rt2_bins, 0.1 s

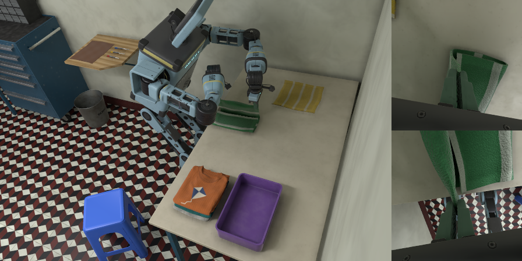R 289 18 888, 0 7 -100, 6 -100 -7, 5. L 516 30 890, -1 7 -100, 7 -99 -7, 4. Base. Camera 998 -1267 2118, -41 58 -70, 88 46 -13

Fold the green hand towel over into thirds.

0 128 121 125 131 128 128 240 128 121 125 130 129 128 255 128 128 128
